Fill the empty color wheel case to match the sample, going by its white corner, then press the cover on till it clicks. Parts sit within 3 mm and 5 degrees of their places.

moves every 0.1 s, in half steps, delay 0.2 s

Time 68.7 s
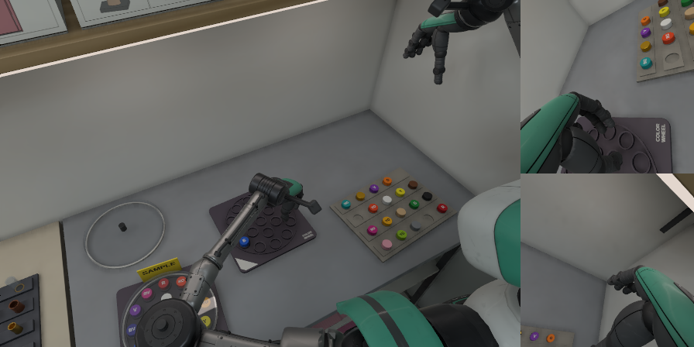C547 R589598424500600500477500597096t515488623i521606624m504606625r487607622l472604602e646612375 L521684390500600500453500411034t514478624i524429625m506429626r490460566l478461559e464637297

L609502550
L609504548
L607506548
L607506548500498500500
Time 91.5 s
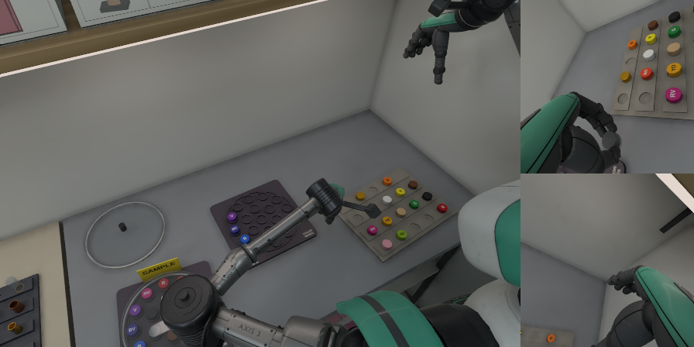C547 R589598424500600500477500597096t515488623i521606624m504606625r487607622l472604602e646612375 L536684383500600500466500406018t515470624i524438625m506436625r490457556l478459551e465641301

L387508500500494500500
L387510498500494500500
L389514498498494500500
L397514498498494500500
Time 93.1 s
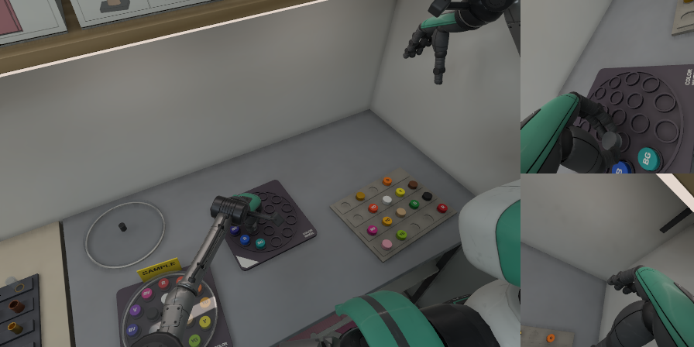C547 R589598424500600500477500597096t515488623i521606624m504606625r487607622l472604602e646612375 L489692383500600500475500403018t515470624i524438625m506436625r490457556l478459551e460633278

L506524507
L503524503
L502518502
L502512500
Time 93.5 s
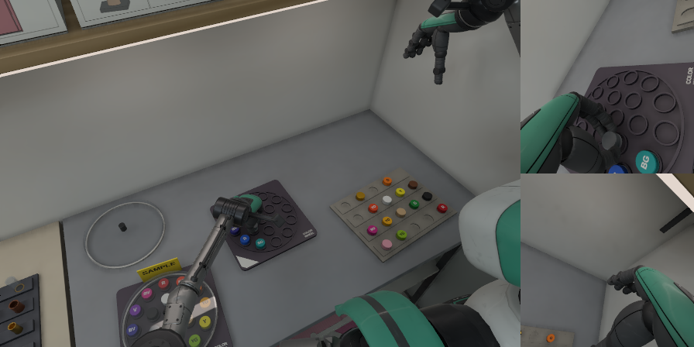C547 R589598424500600500477500597096t515488623i521606624m504606625r487607622l472604602e646612375 L490696384500600500475500403018t515470624i524438625m506436625r490457556l478459551e460635280

L500506500t500485496
L500506500
L500504500t500492498i499504499m500504499
Lt501500500i499500500m500501500
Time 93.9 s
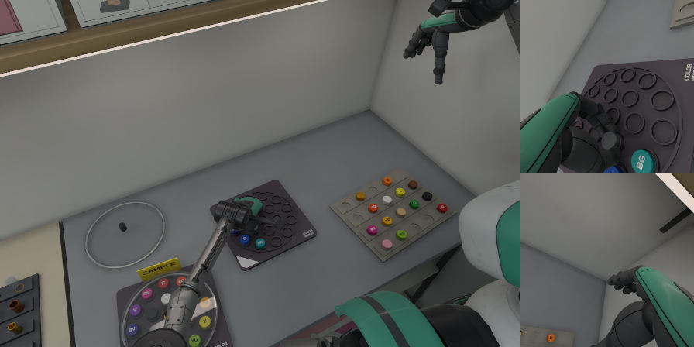C547 R589598424500600500477500597096t515488623i521606624m504606625r487607622l472604602e646612375 L490698384500600500475500403018t515470624i524438625m506436625r490457556l478459551e460635280

Lt500501500i500499500m500499500
L500500500t500501500i500498500m500498500
Lt500501500i500498500m500497500
L500500500t500502500i500497500m500496500
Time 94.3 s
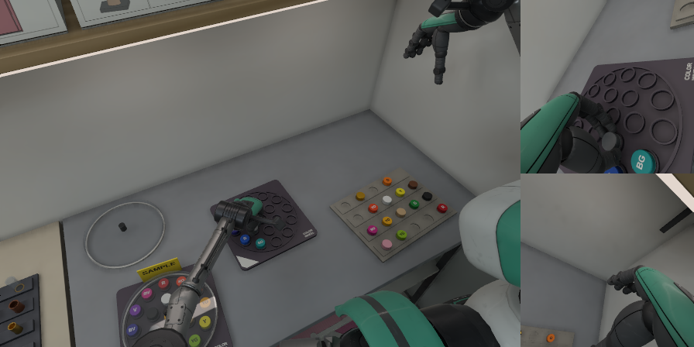C547 R589598424500600500477500597096t515488623i521606624m504606625r487607622l472604602e646612375 L490698384500600500475500403022t515473624i524437625m506435624r490457556l478459551e460635280

Lt500503500i500497500
Li500496500r500501502l500501501
Li500496500m500499501r500501504l500501503
Lm500499501l501502506
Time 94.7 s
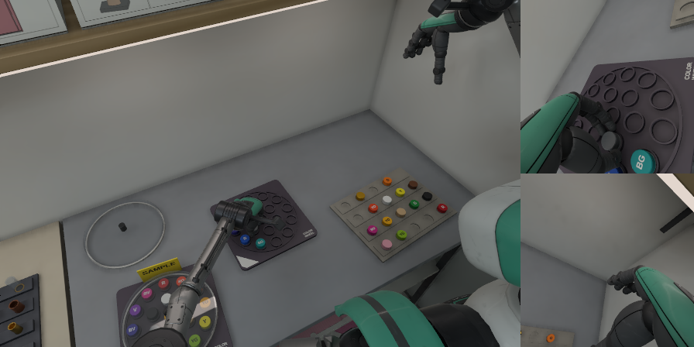C547 R589598424500600500477500597096t515488623i521606624m504606625r487607622l472604602e646612375 L490698384500600500475500403028t515475624i524433625m506432624r490458556l478459551e460635280

Lr500501506
hold
Lr500501505l500500502
Lr500500502l500500502
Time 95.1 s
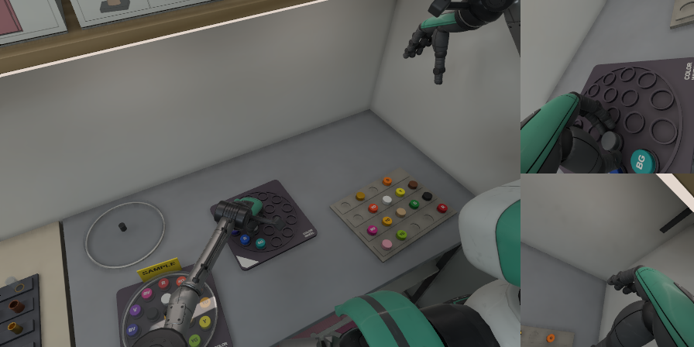C547 R589598424500600500477500597096t515488623i521606624m504606625r487607622l472604602e646612375 L490698384500600500475500403030t515476624i524430625m506431625r490459563l479461557e460635280

L500498500r500500502
L500494498l500500502
L502482498
L502466500
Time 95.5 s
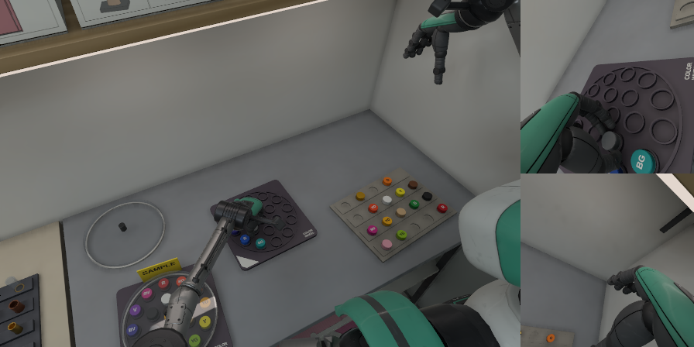C547 R589598424500600500477500597096t515488623i521606624m504606625r487607622l472604602e646612375 L490698384500600500475500403030t515476624i524430625m506431625r490459566l478461559e460635280

L519456504
L549454510
L579462515500502500500t500502500i500498500m500498500e502502536
L601470521e508512554
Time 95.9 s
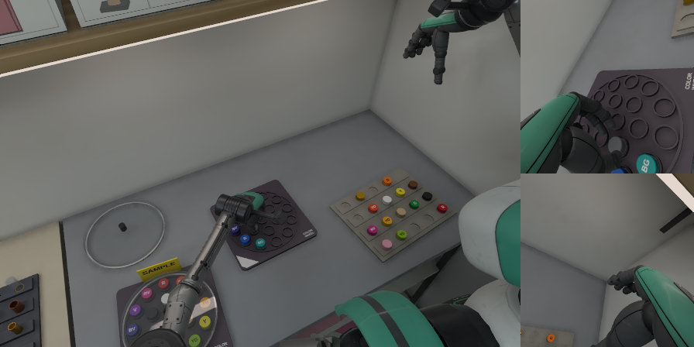C547 R589598424500600500477500597096t515488623i521606624m504606625r487607622l472604602e646612375 L494690384500600500475500403030t515476624i524430625m506431625r490459566l478461560e460634281

L611480523500504500500i500499500e512520565
L618484523
L615490522500504500500
L617490521500506500500
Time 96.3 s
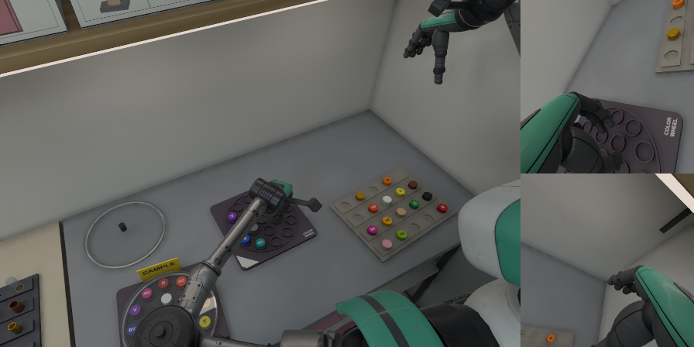C547 R589598424500600500477500597096t515488623i521606624m504606625r487607622l472604602e645613376 L516686389500600500473500404034t515477624i524429625m506429625r490459566l478461560e463638293

L615494522500506500500
L616496524500506500500e545520584
L616498524500506498500e551516583
L617500521502506498500e559516581
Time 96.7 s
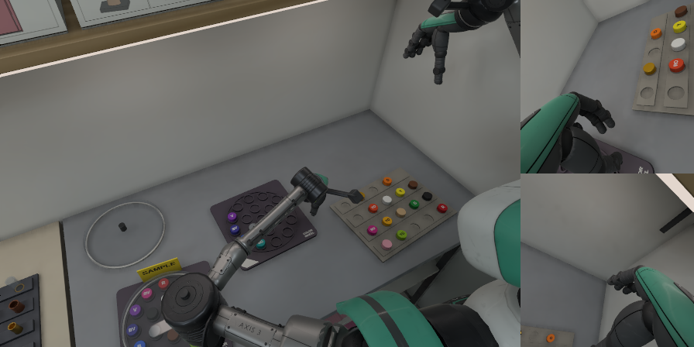C547 R589598424500600500477500597096t515488623i521606624m504606625r487607622l472604602e645612376 L539684393500600500469500405034t515477624i524429625m506429625r490459566l478461560e470643310

L617502521502506500500e566518578
L617502521500506500500e574514576
L617502521500506500500e579510571
L615506522502506500500e582510566
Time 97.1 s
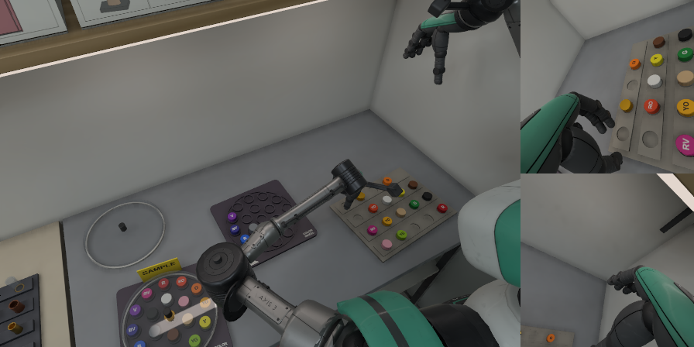C547 R589598424500600500477500597096t515488623i521606624m504606625r487607622l472604602e646612375 L563684397500600500465500406034t515477624i524429625m506429625r490459566l478461560e483646326

L615506522502506500500e587508559
L615510522500506500500e592506554
L616508524502506500500e596502546
L615514522502506500500e598502538
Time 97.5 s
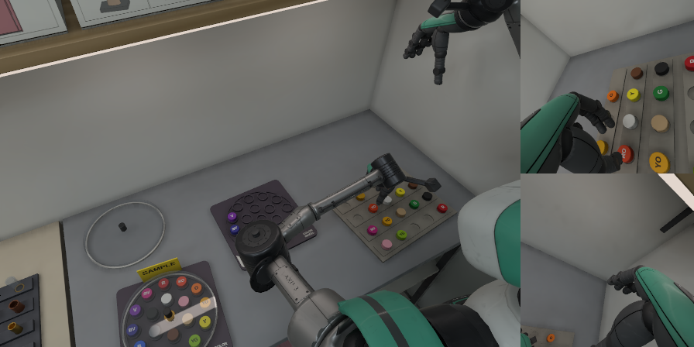C547 R589598424500600500477500597096t515488623i521606624m504606625r487607622l472604602e645612376 L586686402500600500461499408034t515477624i524429625m506429625r490459566l478461560e501647339

L609514521502504498500e597500530
L600516519500504498500
L585518516500504500500e579494515
L569516514502504500500e562484513
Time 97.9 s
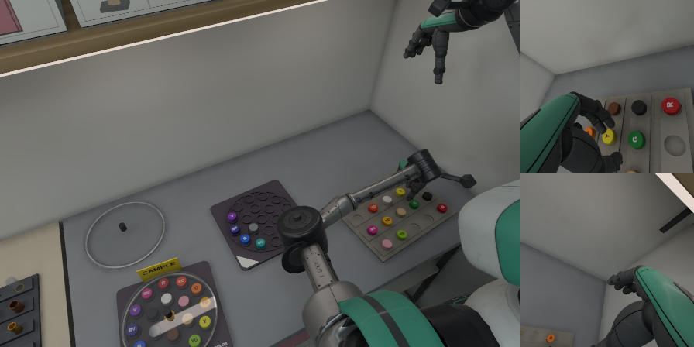C547 R589598424500600500477500597096t515488623i521606624m504606625r487607622l472604602e645612376 L608689406500600499458499409034t515477624i524429625m506429625r490459566l478461560e521647345

L549514510e541478509
L532512505502502498500e526482507
L517508502e513488503
hold
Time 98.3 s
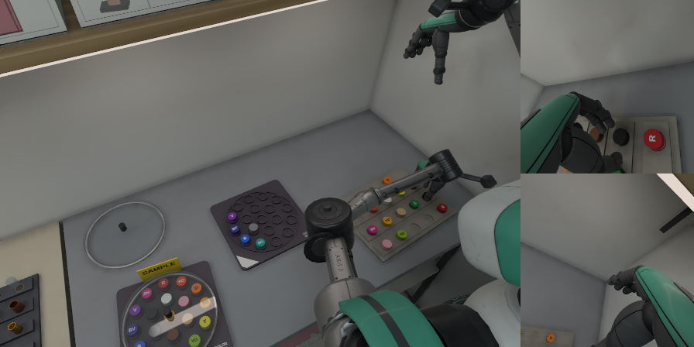C547 R589598424500600500477500597096t515488623i521606624m504606625r487607622l472604602e645612376 L620692408500600500456500410034t515477624i524429625m506429625r490459566l478461560e531644348

hold
hold
L500512502
L501524504
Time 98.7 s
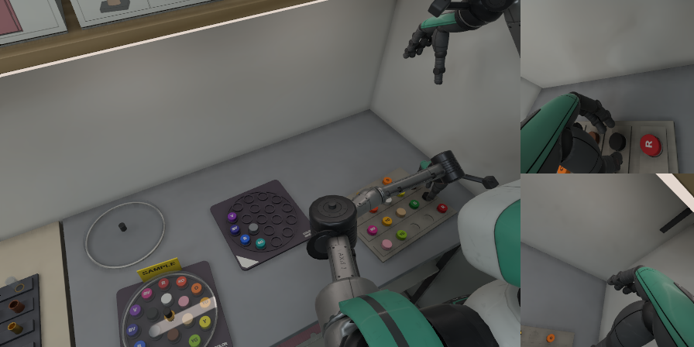C547 R589598424500600500477500597096t515488623i521606624m504606625r487607622l472604602e645612376 L620692408500600500455500410034t515477624i524429625m506429625r490459566l478461560e532643348

L502526502
L500518500t500497500i500502500m500503500
L500510498t500495500i500508500m500505500
Li500504500m500505500
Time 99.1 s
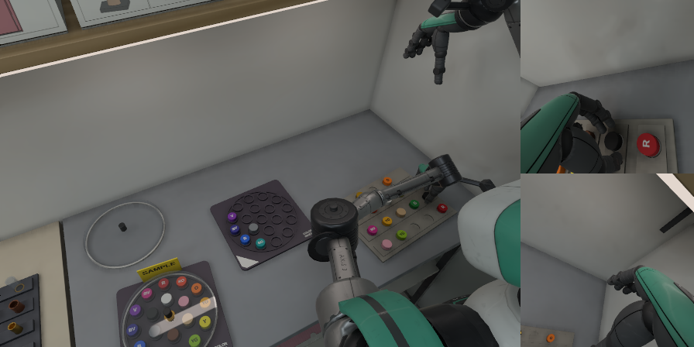C547 R589598424500600500477500597096t515488623i521606624m504606625r487607622l472604602e645613376 L621697408500600500455500411033t515477624i524429625m506429625r490459566l478461560e533645347

L500500500t500496500i500505500m500505500
Lt500496500i500504500m500505500
hold
Lt501500500i500501500m500501499
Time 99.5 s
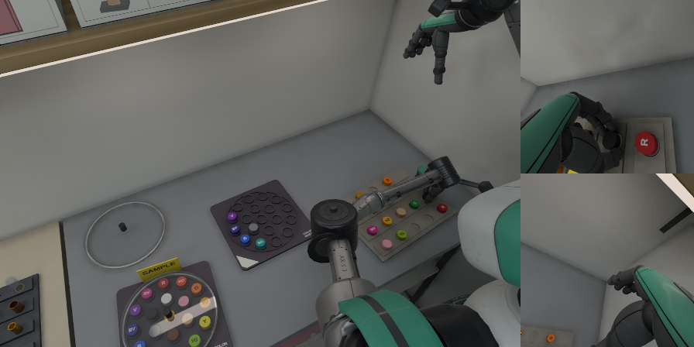C547 R589598424500600500477500597096t515488623i521606624m504606625r487607622l472604602e645612376 L621697408500600500455500410022t515472624i524436625m506435626r490459566l478461560e533645347

Lt501493498i499502499m500504498r500500499l501500499
L500498498t501487496i499505498m500507497r500500497l501500497
L500482498t501483495i499507498m500508497
L494464499i499508498r500500497l501500497
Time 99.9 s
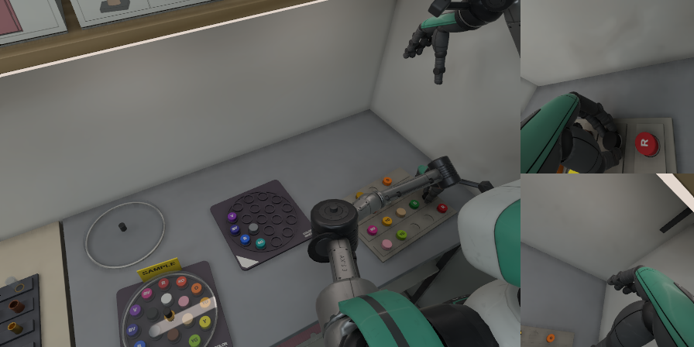C547 R589598424500600500477500597096t515488623i521606624m504606625r487607622l472604602e645613376 L621697408500600500455500410020t515471624i524436625m506436625r490459565l479461558e533645347

L471454496m500509497r500500497l501500498
L441458494l501500498
L414464490r500500497l500500498e415486494
L399472487l500500498e402488485
